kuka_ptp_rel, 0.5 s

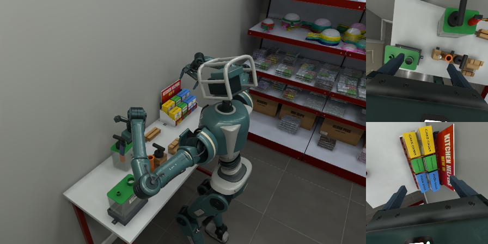R joints 117 72 -98 107 -89 87 124, 476 -360 294, 37 0 -93, 93 2 37, 110. L joints 153 87 -117 128 -75 106 -137, 324 361 323, 26 0 -97, 1 -100 0, 110. Torso joints 403. Base. Camera -382 1009 1170, 43 -67 -60, -83 -56 3

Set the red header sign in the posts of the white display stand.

END
